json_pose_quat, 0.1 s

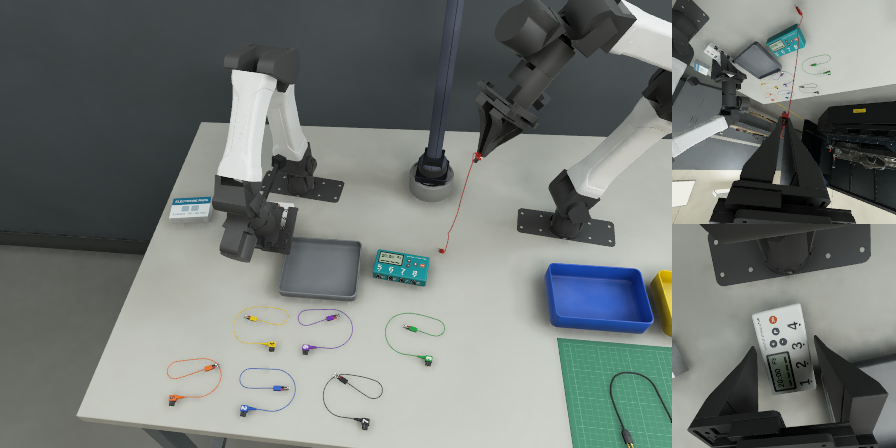R 186 -317 30, -37 -2 -93, -6 100 0, 75. L 166 94 291, 48 -50 -72, 67 74 -7, 7. Camera 848 53 919, -59 -21 -78, -25 97 -6
{"right": {"position": [0.186, -0.317, 0.030], "rotation": [0.188, 0.029, -0.982, 0.005], "gripper": 0.075}, "left": {"position": [0.166, 0.094, 0.291], "rotation": [0.334, 0.320, 0.871, -0.164], "gripper": 0.007}}

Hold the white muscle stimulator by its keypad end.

{"right": {"position": [0.188, -0.317, 0.022], "rotation": [0.184, 0.030, -0.982, 0.005]}, "left": {"position": [0.166, 0.094, 0.290], "gripper": 0.000}}
